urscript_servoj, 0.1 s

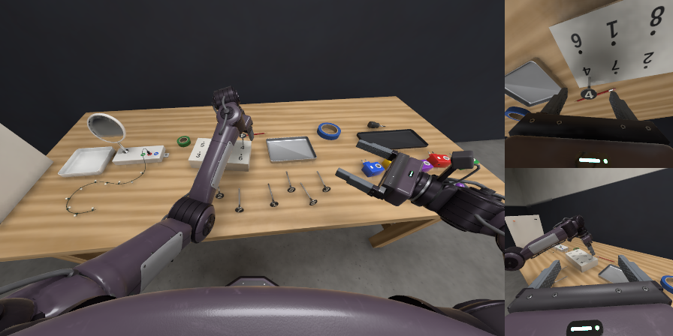R joints -29 33 51 138 -59 24 -125, 407 -246 265, 67 74 -7, 74 -67 5, 110. L joints 45 -14 -13 68 31 -93 -37, 684 42 110, 34 -16 -92, 43 90 0, 80. Torso joints 663. Camera 131 -2 569, 63 0 -78, 0 -100 0
servoj([-0.5066, 0.5722, 0.8929, 2.4006, -1.0275, 0.4179, -2.1731]) # right
rq_move(0) # right
servoj([0.7905, -0.2513, -0.2210, 1.1911, 0.5398, -1.6295, -0.6428]) # left
rq_move(70) # left
set_torso([0.663])

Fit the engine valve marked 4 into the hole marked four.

servoj([-0.5072, 0.5714, 0.8932, 2.4015, -1.0275, 0.4177, -2.1730]) # right
servoj([0.7854, -0.2187, -0.2411, 1.3018, 0.5499, -1.7102, -0.6412]) # left
rq_move(0) # left
